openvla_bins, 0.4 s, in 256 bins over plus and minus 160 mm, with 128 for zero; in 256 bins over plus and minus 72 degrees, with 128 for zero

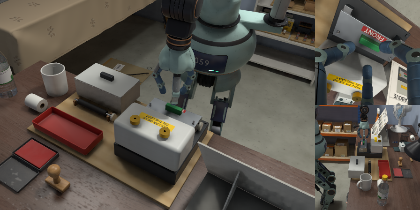R 44 -32 779, -5 76 65, 87 35 -35, 44, tips 0 -31 147, 26 15 147, -26 15 146. Base. Camera 648, 5 -76 -65

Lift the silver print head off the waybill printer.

127 148 145 128 127 128 80 128 128 128 128 128 128 128 128 128 128 128 128
